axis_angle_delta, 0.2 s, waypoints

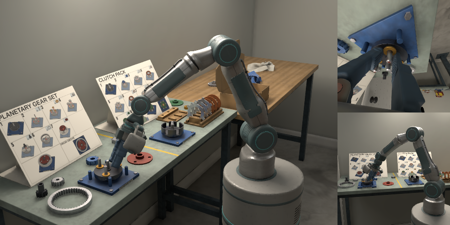R 449 448 66, 23 44 -87, -76 64 13, 27. Base. Camera -450 1593 838, 46 -81 -36, -87 -49 -2

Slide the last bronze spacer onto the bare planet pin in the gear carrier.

position: 0.0 0.0 -0.1; rotation: -0.52 0.57 0.64 0.7; gripper: 4.2
base: 0.0 0.0 0.0
